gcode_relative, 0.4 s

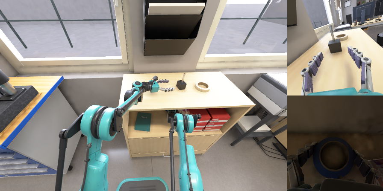R 863 -340 14, 71 -19 -68, -26 -97 0, 110. L 692 -232 463, 26 -95 -16, -97 -26 0, 85. Camera 59 -6 966, 72 -3 -69, -5 -100 0

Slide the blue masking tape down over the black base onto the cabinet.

T1 G91 G1 X-8.5 Y2.5 Z7.7 A0.2 B0.1 C0.0 S100.0
